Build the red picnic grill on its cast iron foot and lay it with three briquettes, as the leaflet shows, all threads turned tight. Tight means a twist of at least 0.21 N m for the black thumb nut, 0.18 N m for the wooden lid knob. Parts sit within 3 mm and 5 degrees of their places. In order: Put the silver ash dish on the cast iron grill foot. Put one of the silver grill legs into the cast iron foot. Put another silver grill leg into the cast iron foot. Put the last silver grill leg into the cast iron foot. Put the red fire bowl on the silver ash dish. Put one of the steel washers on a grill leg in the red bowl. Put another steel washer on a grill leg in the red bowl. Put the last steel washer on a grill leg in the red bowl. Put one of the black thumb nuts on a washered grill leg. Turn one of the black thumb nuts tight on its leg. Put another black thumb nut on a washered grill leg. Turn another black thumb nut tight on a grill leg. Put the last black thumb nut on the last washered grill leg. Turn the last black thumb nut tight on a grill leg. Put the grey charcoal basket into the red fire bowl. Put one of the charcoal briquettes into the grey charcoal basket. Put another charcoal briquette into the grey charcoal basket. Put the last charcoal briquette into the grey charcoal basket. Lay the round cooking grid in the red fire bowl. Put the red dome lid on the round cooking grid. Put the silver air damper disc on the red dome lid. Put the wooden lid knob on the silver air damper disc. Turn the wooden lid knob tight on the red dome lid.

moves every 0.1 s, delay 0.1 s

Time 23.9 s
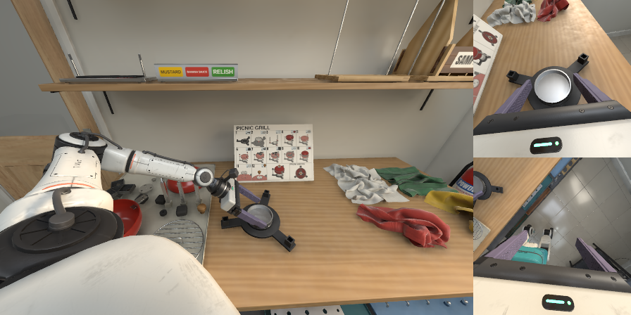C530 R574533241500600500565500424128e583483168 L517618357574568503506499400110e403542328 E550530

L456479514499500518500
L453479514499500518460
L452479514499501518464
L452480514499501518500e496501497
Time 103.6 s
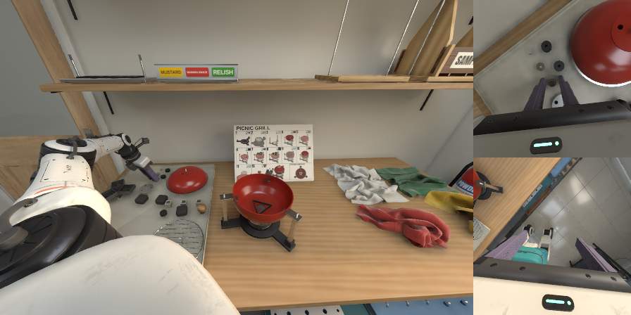C530 R574533241500600500565500424128e583483168 L387628416514594531591500458035e401545326 E550530

hold
hold
hold
L500498500
L500490500
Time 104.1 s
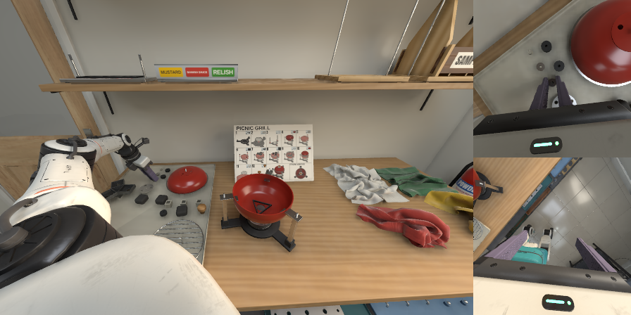C530 R574533241500600500565500424128e583483168 L387628416514594531591500458020e401545326 E550530

L502481498
L514478491499501499500
L527478485
L536479481500501500500e477499471
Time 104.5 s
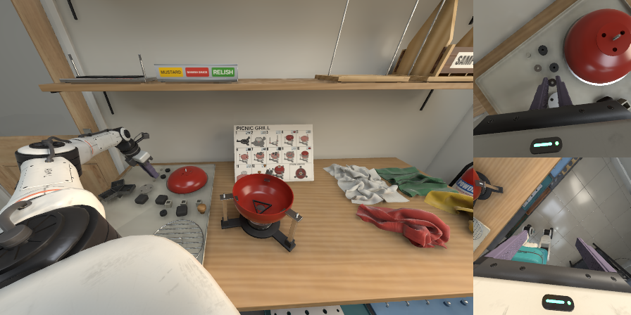C530 R574533241500600500565500424128e583483168 L393619413514594530591500458020e394544318 E550530

L542482477501502500500e480501474
L545485476
L546486475499502499500
L547487474
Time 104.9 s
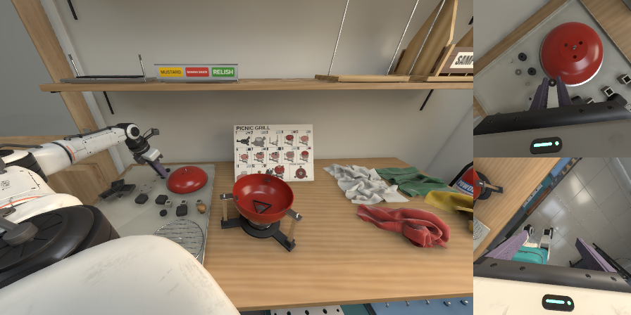C530 R574533241500600500565500424128e583483168 L412611402514594531590501456020e387543308 E550530

L547487474499502499500
L546486475
L546486475499502499500e499499499
L545486475e501502502
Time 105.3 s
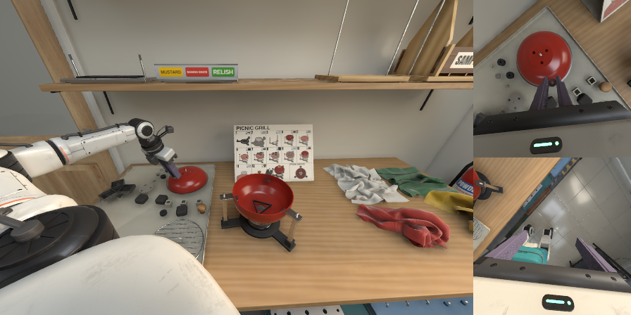C530 R574533241500600500565500424128e583483168 L432605391515594531589501454020e385541305 E550530

L545486475499502500500e503501506
L545486475499502500500e505499510
L545486476499502499500e507499513
L545486476500502499500e509500516
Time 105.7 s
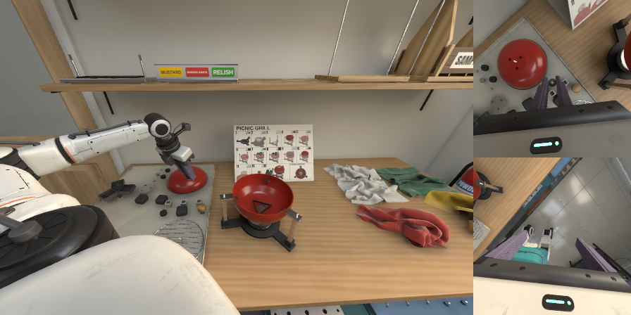C530 R574533241500600500565500424128e583483168 L453599381516594530588500452020e387542309 E550530

L545486475500502500500
L545486475
L545486475499502499500
L545486476
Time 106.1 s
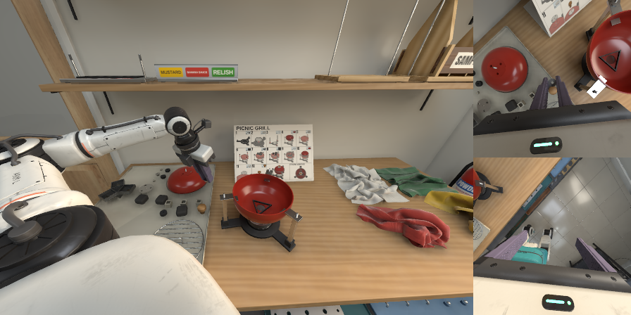C530 R574533241500600500565500424128e583483168 L473592370517594530587501450020e394541319 E550530

L545486476
L545486475500502500500
L544486475
L544486476499502500500
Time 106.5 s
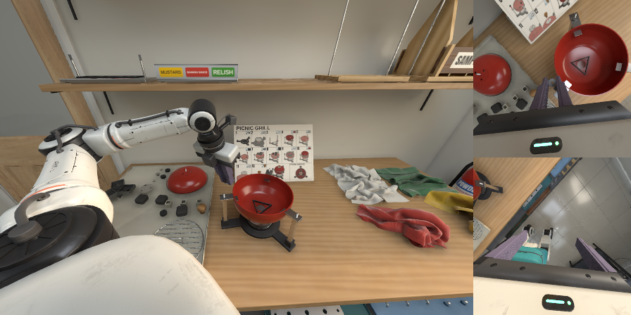C530 R574533241500600500565500424128e583483168 L493586359517594530586501448020e409540333 E550530

L545485476
L545485476500501500500e549493524
L545485475500502499500e549490519
L545486475500502499500e553488514
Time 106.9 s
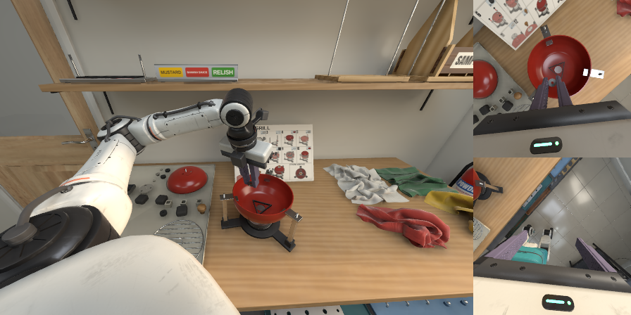C530 R574533241500600500565500424128e583483168 L513579348518594529584500446020e431538344 E550530

L544487476e553488510
L545492476500502500500
L544500476
L537515479500502499500
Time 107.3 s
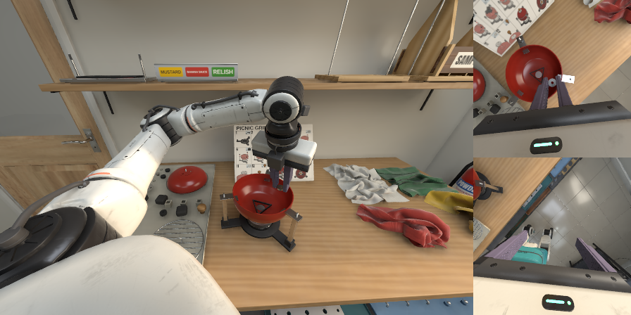C530 R574533241500600500565500424128e583483168 L533576337518594528583501445020e455533347 E550530

L528528484500502499500
L517530491
L508523496500501499500
L502513498
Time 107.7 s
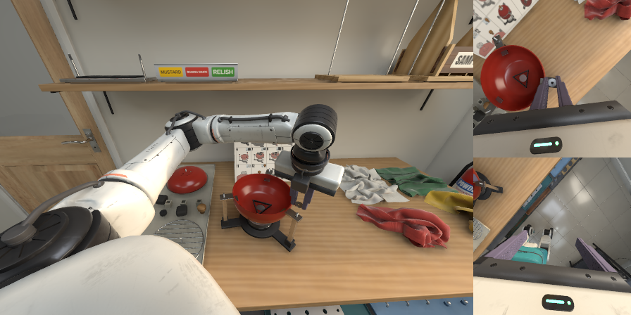C530 R574533241500600500565500424128e583483168 L542587333519594528582501443020e463537347 E550530

hold
L500500500
hold
hold
L499501499
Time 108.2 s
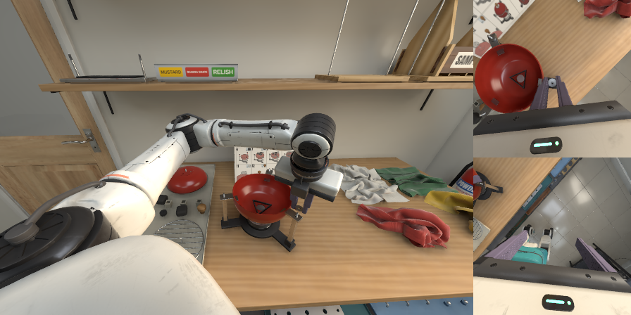C530 R574533241500600500565500424128e583483168 L542588333519594528582500443020e463538347 E550530

L498503498
L498504497
L499505498
L500506499
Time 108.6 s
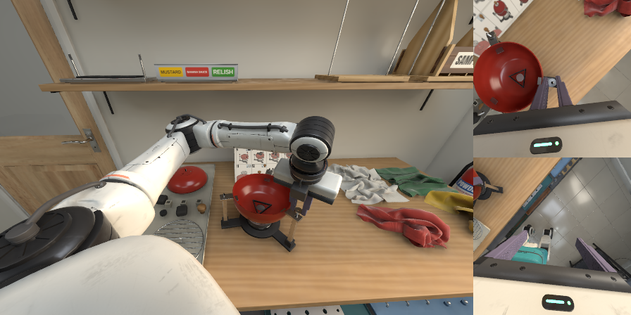C530 R574533241500600500565500424128e583483168 L542590332519594528582500443020e463539347 E550530

L500506500
L500505500
L499508500
L500500500
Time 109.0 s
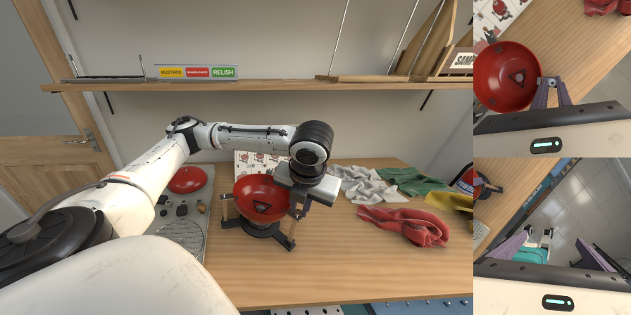C530 R574533241500600500565500424128e584483169 L542591332520594529582500443020e463540348 E550530

hold
hold
hold
hold
hold
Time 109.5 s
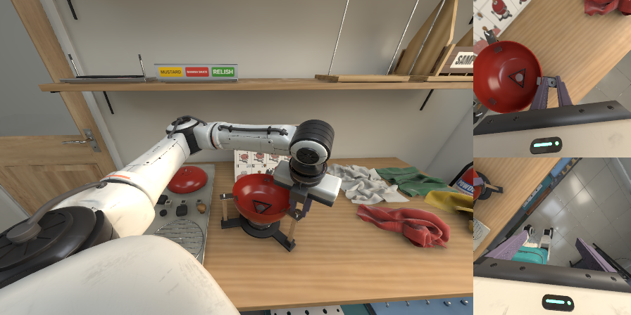C530 R574533241500600500565500424128e583483168 L542591332519594528582500443020e463539347 E550530

L501495503
L502491505
L501493503
hold
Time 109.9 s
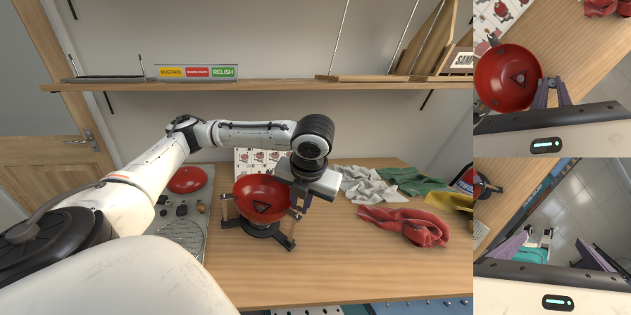C530 R574533241500600500565500424128e583483168 L542588333519594528582500443020e463538347 E550530

L500500500
hold
L500501500
L499502499
L498503497
L498504497
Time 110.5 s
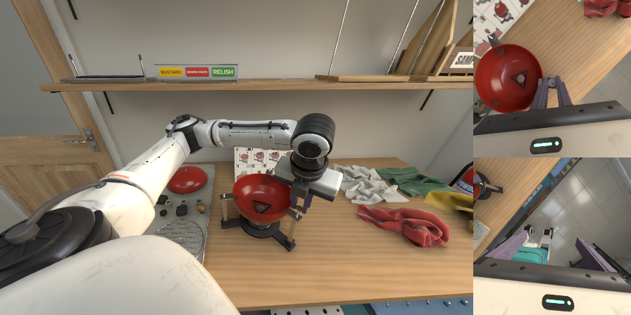C530 R574533241500600500565500424128e583483168 L542589332519594528582500443020e463539347 E550530

L499505498
L499505499
L500505500
L500505500
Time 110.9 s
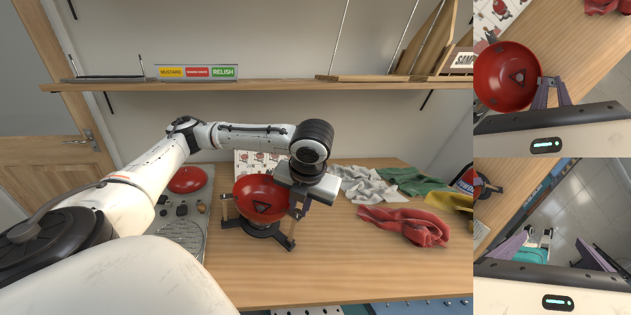C530 R574533241500600500565500424128e583483168 L541591332519594528582500443020e463540347 E550530

L500506500
L500506500
L500506500
L500505500
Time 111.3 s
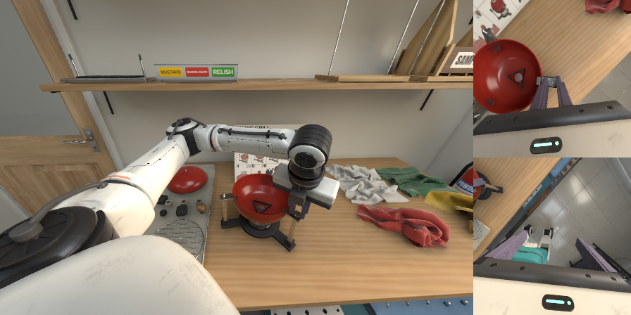C530 R574533241500600500565500424128e583483168 L541593332519594528582500443020e463541347 E550530

L500503500
L500502500499500500500
hold
hold
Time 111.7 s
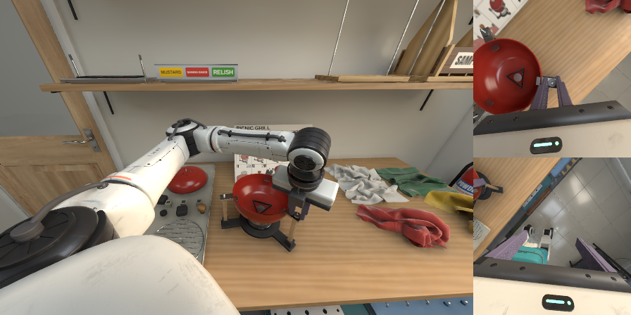C530 R574533241500600500565500424128e583483168 L542594332520594528582500443020e462541348 E550530

L500500500
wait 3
L500500500500500500510
hold
hold
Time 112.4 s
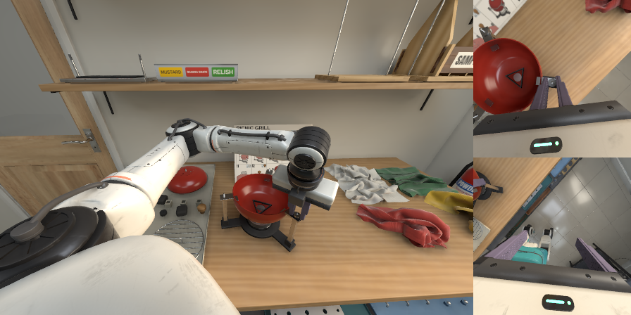C530 R574533241500600500565500424128e583483168 L541594332519594527582500443020e462541348 E550530

hold
hold
L500492500
L500481500501499500504
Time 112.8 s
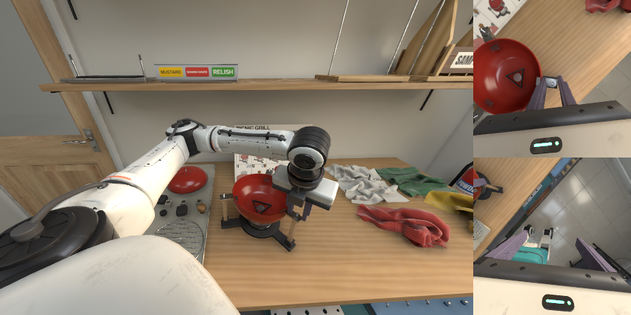C530 R574533241500600500565500424128e583483168 L541593332519594527582500443030e462541347 E550530

L494469503501496499500
L485462507501493499500
L471472514501492499500
L459489520501492500500
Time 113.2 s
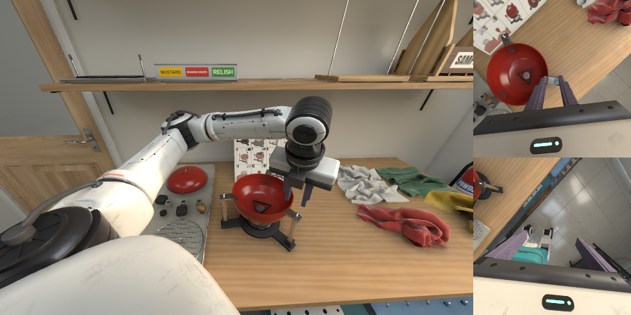C530 R574533241500600500565500424128e583483168 L534579335518593531587499450034e457536348 E550530

L452502522501493500500
L451510522501493500500
L452512522502493500500
L452512522502494500500
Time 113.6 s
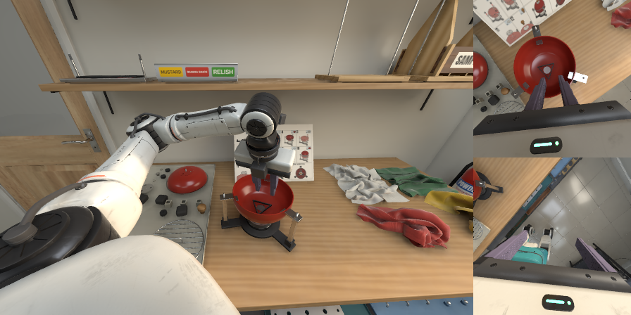C530 R574533241500600500565500424128e583483168 L513582345516592535592500460034e434539345 E550530

L452512522501494500500
L452512523501493500500
L452512522501493500500
L452512522501493500500
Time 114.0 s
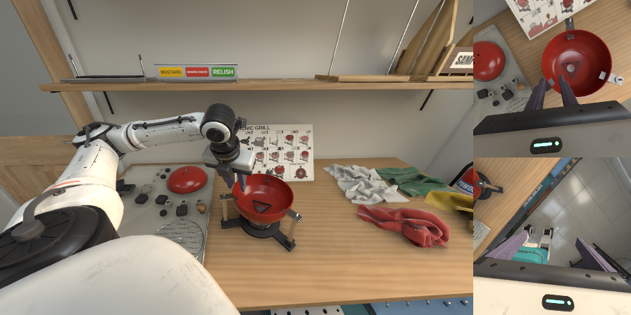C530 R574533241500600500565500424128e583483168 L491587354513592538595499469034e409540333 E550530

L452512523501494500500e457500464
L452512524501494500500e463502464
L453512525502493500500
L454512526502493500500
